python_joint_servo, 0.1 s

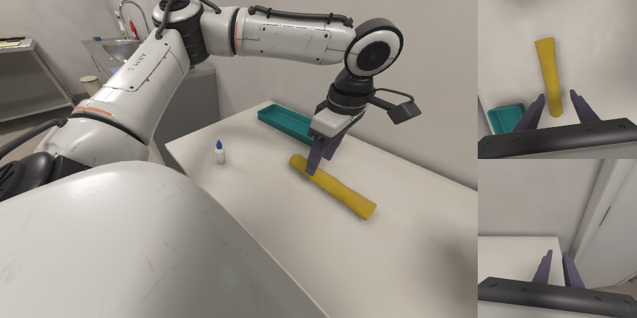R joints 133 45 -126 133 -131 79 108, 538 -236 158, 84 -22 -50, -25 -97 0, 26. L joints 115 34 -104 99 104 -83 -31, 484 141 82, 12 -1 -99, -99 6 -12, 65. Torso joints 274. Base. Camera 126 61 387, 47 53 -70, 75 -67 0
right.servo_j([2.324, 0.782, -2.199, 2.317, -2.292, 1.376, 1.881])
right.gripper.move(0.026)
left.servo_j([2.011, 0.594, -1.822, 1.734, 1.822, -1.457, -0.534])
left.gripper.move(0.065)
torso.move(0.274)
base.move(0.000, 0.000, 0.000)

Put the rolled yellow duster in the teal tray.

right.servo_j([2.328, 0.777, -2.194, 2.323, -2.287, 1.385, 1.886])
left.servo_j([2.015, 0.602, -1.821, 1.748, 1.820, -1.456, -0.529])
base.move(0.019, -0.001, -0.042)
